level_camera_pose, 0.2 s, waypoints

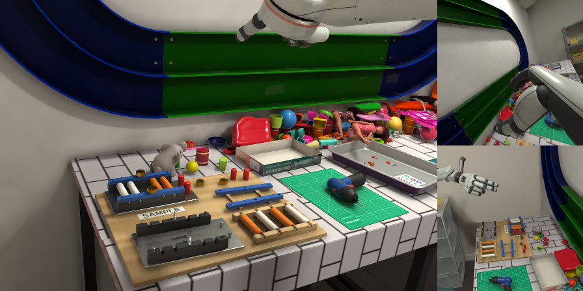R 107 75 892, -38 44 81, 80 -29 53, 104, tips 22 3 177, 33 130 178, 9 127 178, -14 57 94, -30 55 85. Camera 539, 2 37 93, 100 -7 0
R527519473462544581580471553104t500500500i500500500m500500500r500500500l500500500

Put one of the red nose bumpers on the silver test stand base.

R528523485460563567563466570070t500518500i500480500m500481500l501499500
